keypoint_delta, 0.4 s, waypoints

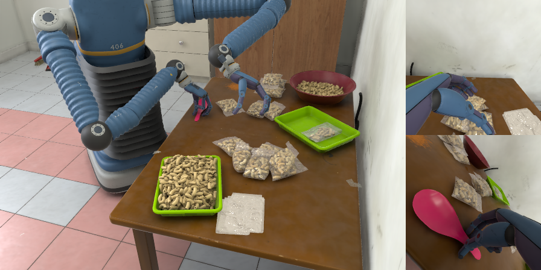R -56 809 1488, -2 99 -10, 97 0 -23, 32, tips 14 17 144, 24 65 142, 6 64 142, -8 32 70. L 131 595 1092, -5 71 -71, -100 -5 1, 80, tips 14 6 142, 23 -89 142, 6 -89 142, -11 -89 137. Camera 1225, -2 53 85, 100 5 0

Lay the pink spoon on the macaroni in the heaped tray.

R500502500512500496484500502t500508500i500493500m500492500r500500500 L500500500495500499504500499t500500500i500500500m500500500r500500500
